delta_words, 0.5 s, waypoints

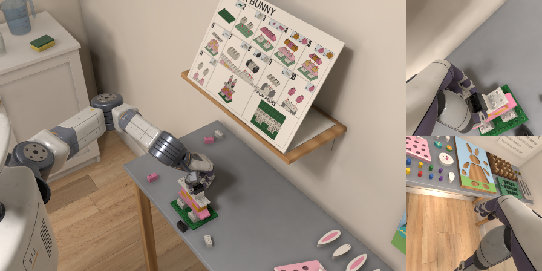R -27 917 373, 0 100 0, 100 0 6, 96, tips 15 -12 123, 21 106 124, 4 106 125, -13 107 122, -28 104 102. L -15 1016 919, -7 100 1, -82 -5 -57, 18, tips 15 -22 124, 15 -66 126, 7 -45 63, -10 -43 56, -22 -42 51. Base. Camera 1944, 0 66 75, 100 0 0

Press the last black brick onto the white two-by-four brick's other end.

R right 0 L left 3 up 11 near 13 tipaway 3 cw 16 tipleft 1 open 23t500514500i500481500m499501508r500503507l500502506 B500500500
